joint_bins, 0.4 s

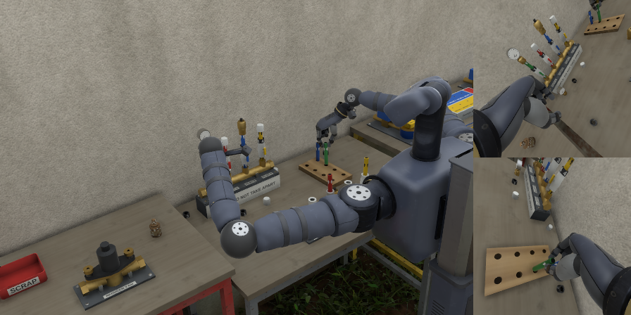R joints 83 37 -81 66 102 -59 -31, 674 -182 123, 0 1 -100, 57 82 1, 2, tips 15 36 124, 16 61 125, 7 45 63, -10 42 56, -22 41 51. L joints 96 81 -77 102 101 -72 -8, 501 393 253, 0 0 -100, -87 50 0, 16, tips 15 -25 124, 15 -69 125, 6 -43 74, -10 -40 66, -21 -39 60. Torso joints 595. Base. Camera -756 1034 1173, 75 -42 -50, -53 -85 -8

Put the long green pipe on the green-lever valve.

146 138 117 190 110 132 191 0 128 128 128 128 128 128 128 128 128 128 129 127 128 128 128 128 128 128 128 128 128 128 43 128 128 128 128 128 128 128 128 128 128 128 128 128 128 128 128 128 128 128
